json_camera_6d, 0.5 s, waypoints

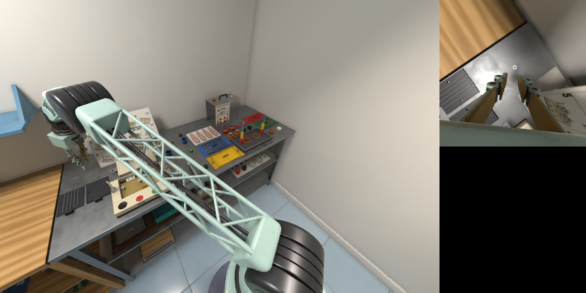R -850 88 908, -25 72 65, 15 -64 76, 34. Base. Camera 743, 0 -76 -64
{"arm": {"position": [-0.850, 0.088, 0.908], "rotation": [-0.957, -0.287, -0.051, 0.151, -0.637, 0.756], "gripper": 0.034}, "base": [0.000, 0.000, 0.000]}

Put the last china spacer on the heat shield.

{"arm": {"position": [-0.881, 0.109, 0.936], "rotation": [-0.934, -0.351, -0.067, 0.184, -0.632, 0.753], "gripper": 0.034}, "base": [0.000, 0.000, 0.000]}
